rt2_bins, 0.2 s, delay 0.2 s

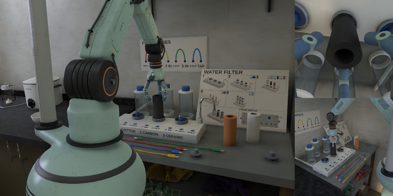R 486 226 167, 2 1 -100, 0 100 1, 67, tips 0 -41 147, 35 21 147, -36 21 147. Base. Camera -372 -605 495, 66 70 -27, 71 -70 -6

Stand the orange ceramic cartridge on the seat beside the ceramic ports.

0 128 111 148 127 129 117 135 128 128 128 128 128 128 128 128 128 128 128 128
